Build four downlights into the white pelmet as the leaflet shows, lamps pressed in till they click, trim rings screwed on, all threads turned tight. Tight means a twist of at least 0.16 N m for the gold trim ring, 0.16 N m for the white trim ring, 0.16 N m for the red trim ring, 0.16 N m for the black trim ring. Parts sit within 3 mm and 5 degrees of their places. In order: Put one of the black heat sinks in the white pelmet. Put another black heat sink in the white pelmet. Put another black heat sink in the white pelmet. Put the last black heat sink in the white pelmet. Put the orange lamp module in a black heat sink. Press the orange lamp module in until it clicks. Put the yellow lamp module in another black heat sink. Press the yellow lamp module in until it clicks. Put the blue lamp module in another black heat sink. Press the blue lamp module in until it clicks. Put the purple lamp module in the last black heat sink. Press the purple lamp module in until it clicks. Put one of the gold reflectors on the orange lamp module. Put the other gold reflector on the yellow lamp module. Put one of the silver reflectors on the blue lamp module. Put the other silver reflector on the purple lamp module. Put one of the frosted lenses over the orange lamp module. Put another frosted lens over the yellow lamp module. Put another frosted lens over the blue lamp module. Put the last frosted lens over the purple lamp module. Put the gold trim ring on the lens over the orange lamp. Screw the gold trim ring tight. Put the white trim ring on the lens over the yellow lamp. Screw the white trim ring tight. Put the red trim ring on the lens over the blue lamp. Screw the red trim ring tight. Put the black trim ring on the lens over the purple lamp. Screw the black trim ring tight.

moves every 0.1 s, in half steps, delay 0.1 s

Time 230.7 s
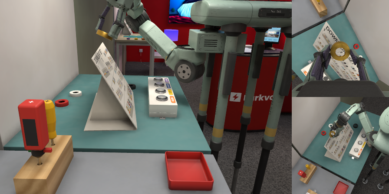C520 R466519473462590481417475550058e489513558

B492455501
B492454500
B493455500
B493455500
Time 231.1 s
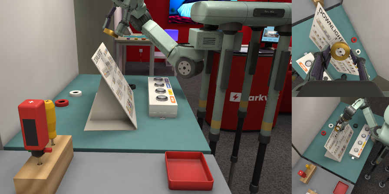C520 R469519491462590481417475550058e492513576

B493456501
B493459501
B493461500
B494463500
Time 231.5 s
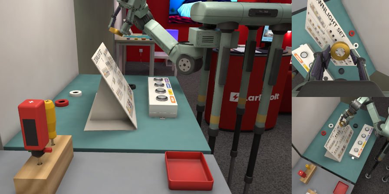C520 R472519509462590481417475550058e495513594

B495467500
B495471501
B495475500
B496478500
